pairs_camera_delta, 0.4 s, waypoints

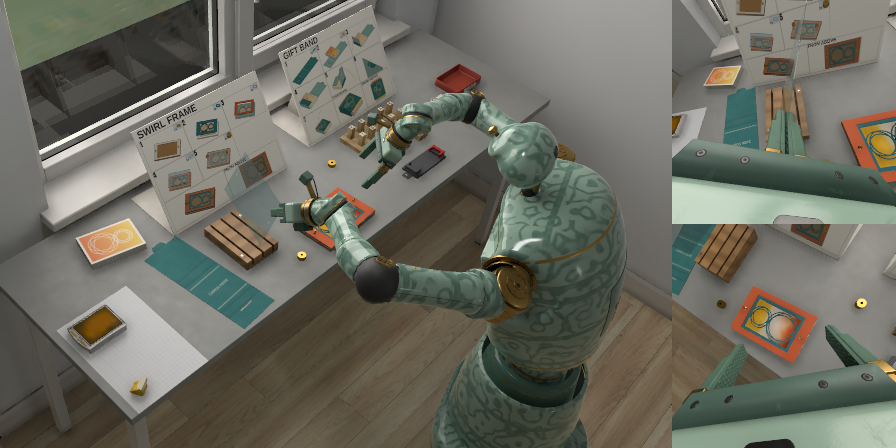R 79 -148 2090, -61 57 56, -3 -72 70, 110. L -146 -29 1934, -70 0 71, 71 -6 70, 1. Base. Camera 1542, 9 -70 -71

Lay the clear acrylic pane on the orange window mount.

R: position x=+0 y=+0 z=+0 rotation rx=+0.0 ry=-0.2 rz=+0.0 | L: position x=+30 y=+0 z=+23 rotation rx=-5.8 ry=-2.3 rz=+24.6 grip=-1 | base forward=+0 left=+0 turn_left=+0.0
